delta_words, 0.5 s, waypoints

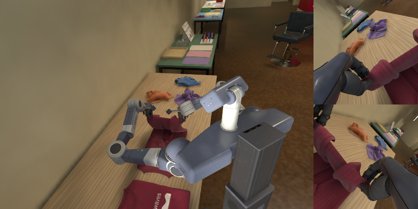R 89 784 1028, -1 99 17, -7 -17 98, 3, tips 17 41 122, 21 59 125, 4 59 125, -13 54 122, -27 56 109. L -116 784 1092, 6 98 16, -33 17 -93, 3, tips 16 -38 124, 21 -56 126, 4 -56 125, -12 -49 122, -28 -50 110. Base. Camera 1801, -5 54 84, 100 9 0

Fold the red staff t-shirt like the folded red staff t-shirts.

R right 0 close 3t500510496i499491497m500497499r500500500l500500500 L left 1 close 3t501482493i499513496m500506497r500500500l500500500 B419583499
